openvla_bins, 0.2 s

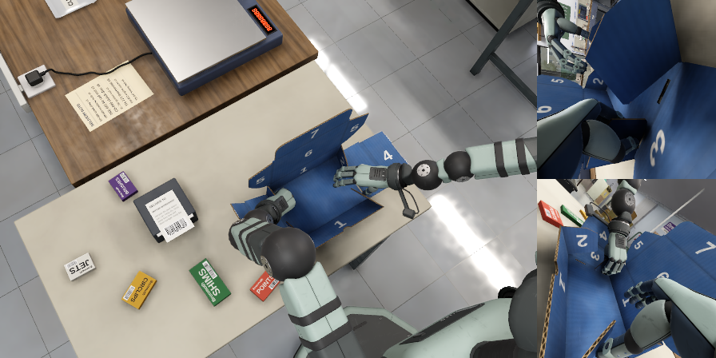R 212 23 1220, -35 29 89, -91 -31 -26, 72, tips 11 -3 104, 18 82 105, 3 82 105, -10 82 102. L 22 66 1259, -24 0 97, -84 49 -21, 0, tips 10 -33 103, 18 -43 104, 4 -42 104, -10 -42 101. Base. Camera 1210, 3 -37 -93

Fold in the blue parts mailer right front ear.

120 147 131 128 130 122 220 129 129 128 128 128 128 128 128 128 128 128 128 128 128 128 128 128 128 0 128 128 128 128 128 128 128 128 128 128 128 128 128 128 128
